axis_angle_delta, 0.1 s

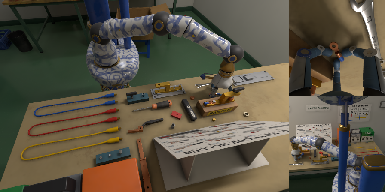R 441 557 0, 10 9 -99, -44 90 4, 27, tips 0 -21 132, 18 11 131, -19 11 133. Base. Camera 812 68 583, -61 14 -78, 22 98 1

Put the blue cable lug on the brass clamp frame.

position: 0.1 0.0 -0.2; rotation: -0.41 -0.87 0.29 0.1; gripper: 2.2; thumb: 0.0 0.5 0.0; index: -0.3 -0.2 0.1; middle: 0.5 -0.3 0.0
base: 0.0 0.0 0.0
